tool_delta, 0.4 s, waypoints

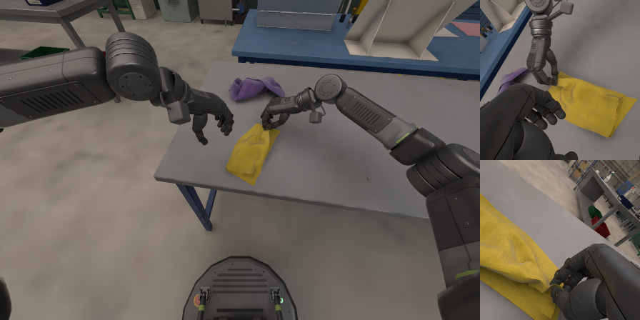R 109 440 458, -19 98 7, -92 -20 33, 0, tips 17 49 120, 22 60 126, 4 55 124, -12 52 122, -28 54 110. L -64 325 309, 0 100 0, -81 0 -58, 46, tips 15 -16 124, 21 -77 125, 4 -78 126, -13 -78 122, -28 -80 109. Base. Head 0 46. Camera 463, 0 82 58, 100 0 0

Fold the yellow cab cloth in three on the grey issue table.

R501487498t500506498i498489497m500498499r500502500l500501500 L500500500500500500501t500499500i500500500m500500500r500500500l500500500 B500500500
